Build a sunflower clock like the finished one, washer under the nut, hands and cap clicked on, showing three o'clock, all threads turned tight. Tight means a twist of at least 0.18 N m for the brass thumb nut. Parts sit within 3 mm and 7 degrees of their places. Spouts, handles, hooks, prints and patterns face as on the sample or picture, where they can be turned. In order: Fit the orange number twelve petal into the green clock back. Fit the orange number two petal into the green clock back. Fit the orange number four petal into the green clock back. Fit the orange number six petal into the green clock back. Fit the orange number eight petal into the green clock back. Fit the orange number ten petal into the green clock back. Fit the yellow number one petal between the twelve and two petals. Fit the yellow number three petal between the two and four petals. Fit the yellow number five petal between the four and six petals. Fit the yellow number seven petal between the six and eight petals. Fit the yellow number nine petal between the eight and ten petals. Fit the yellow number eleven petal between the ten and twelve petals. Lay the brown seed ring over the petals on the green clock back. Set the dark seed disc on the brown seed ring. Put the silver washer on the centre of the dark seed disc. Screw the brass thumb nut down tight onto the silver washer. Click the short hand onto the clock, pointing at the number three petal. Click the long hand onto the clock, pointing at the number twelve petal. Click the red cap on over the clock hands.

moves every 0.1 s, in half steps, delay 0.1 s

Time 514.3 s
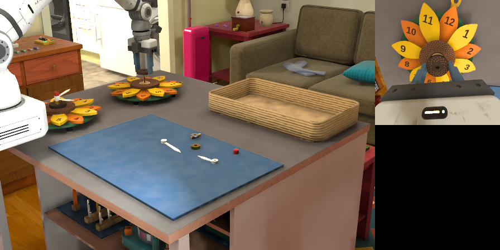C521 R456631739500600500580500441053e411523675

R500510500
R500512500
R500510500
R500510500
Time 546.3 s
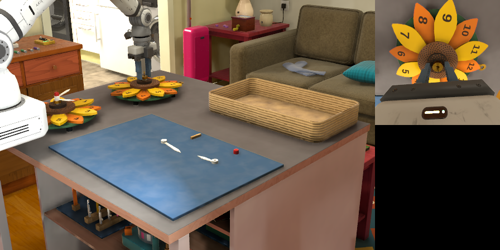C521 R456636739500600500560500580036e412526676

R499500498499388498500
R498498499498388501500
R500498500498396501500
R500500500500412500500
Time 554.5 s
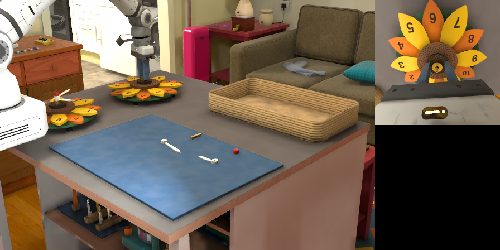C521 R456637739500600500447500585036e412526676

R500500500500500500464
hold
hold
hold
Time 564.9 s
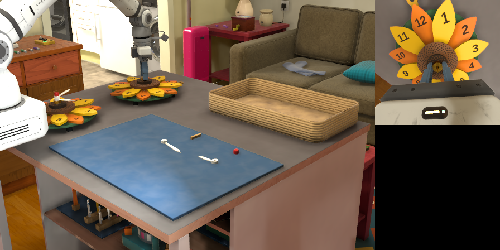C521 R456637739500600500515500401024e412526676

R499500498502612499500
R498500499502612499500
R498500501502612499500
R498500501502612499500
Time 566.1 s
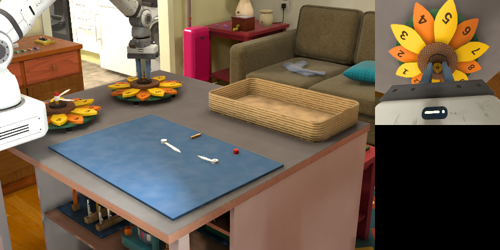C521 R456637739500600500402500522024e412526676

hold
hold
hold
R502500499500496500500
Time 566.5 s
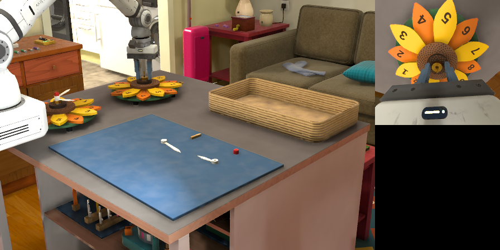C521 R456637739500600500403500522036e412526676

R502500499500476500500
R500498500500450500500
R500498500500422500500
R502498499500400500500
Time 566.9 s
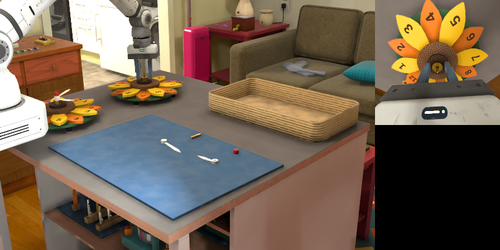C521 R456637739500600500400500497036e412526676

R502500499500390500500
R502500499500388500500
R500500500500388500500
R501500502499388498500
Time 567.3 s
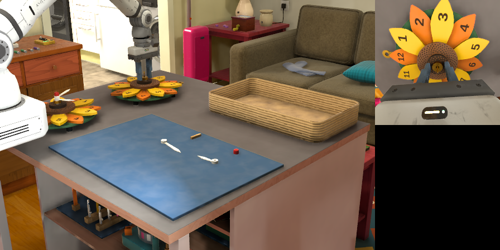C521 R456637739500600500434500425036e412526676

R501500502498388499500
R501500502498388501500
R500498500498388501500
R500498500500390500500
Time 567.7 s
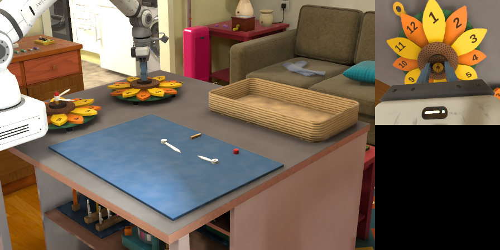C521 R456637739500600500511500401036e412527677

R498498501500388500500
R498500501500388500500
R498500501498388501500
R498500501498388499500
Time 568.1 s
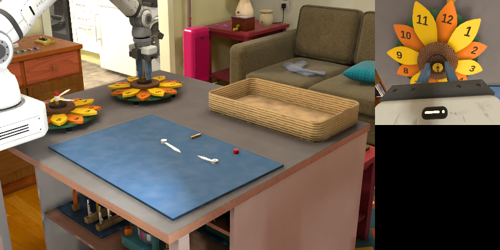C521 R456637739500600500580500441036e412526676

R498500501499388498500
R498500501500388500500
R499498498498388501500
R499500498498388501500
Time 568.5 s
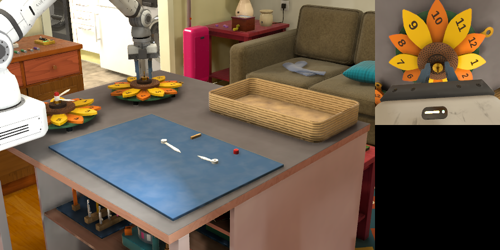C521 R456637739500600500598500520036e412526677

R498500501500388500500
R498500499500388500500
R499498498500388500500
R499498498500388500500
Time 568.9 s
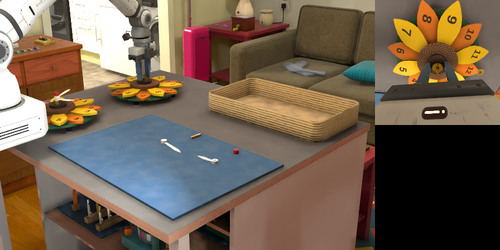C521 R456637739500600500551500586036e412526677

R499498498500388500500
R499500498499390498500
R500500500499404498500
R500500500500422500500
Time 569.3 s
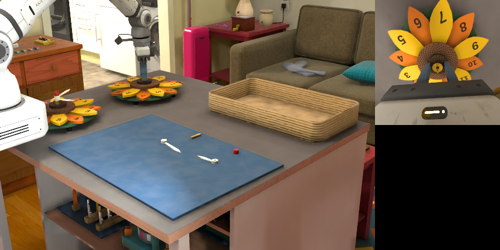C521 R456637739500600500473500596036e412526676

R500500500500452500500
hold
hold
R500498500500500500464
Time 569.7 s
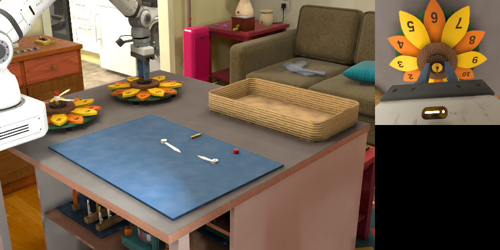C521 R456637739500600500446500584036e412526676

hold
hold
hold
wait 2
R498500501
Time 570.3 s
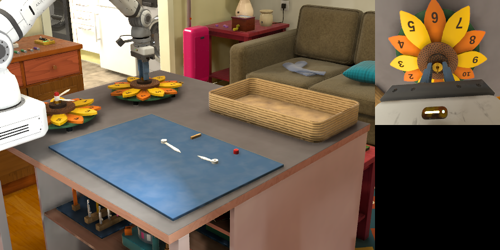C521 R456637739500600500446500584024e412526676

hold
R498500501500502500500
R498500501500522500500
R498500501500550500500
R499500502500578500500
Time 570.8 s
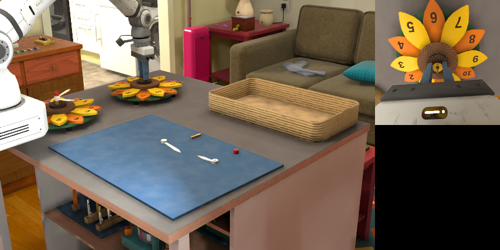C521 R456637739500600500452500588024e412526676

R499500502500600500500
R499500502502610499500
R499500502502612499500
R499500502502612501500
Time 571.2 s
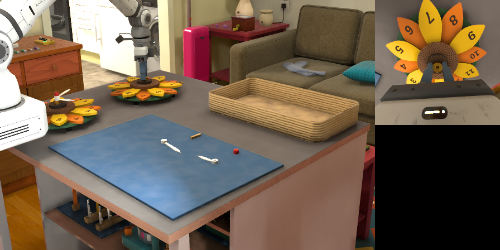C521 R456637739500600500518500598024e412526677

R501500502502612501500
R501500502502614499500
R501500502502614499500
R501500502502612499500
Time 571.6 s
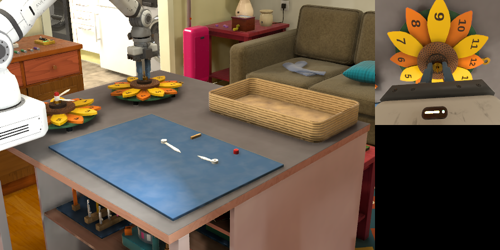C521 R456637739500600500585500553024e412526677

R501500502502612499500
R501500502502612499500
R501500502502612499500
R500500500502612499500
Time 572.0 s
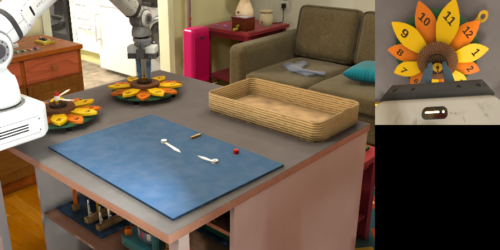C521 R456637739500600500596500473024e412527677

R500500500502612499500
R500500500502612499500
R500500500502612499500
R500500500502614499500
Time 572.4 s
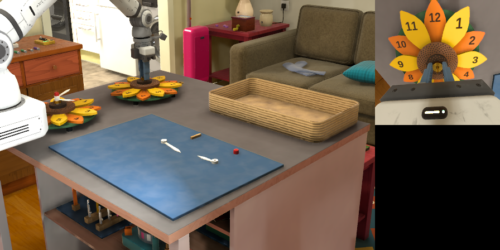C521 R456637739500600500545500411024e412527677

R500500500502612499500
R500500500502588499500
R500500500502560499500
R500500500502544499500
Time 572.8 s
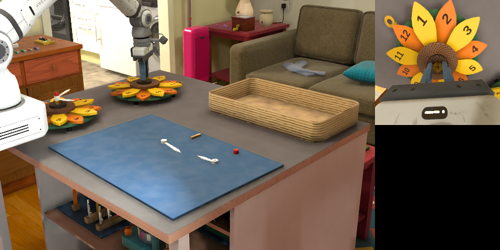C521 R456637739500600500471500404024e412526676

R500500500500482500500
hold
hold
hold
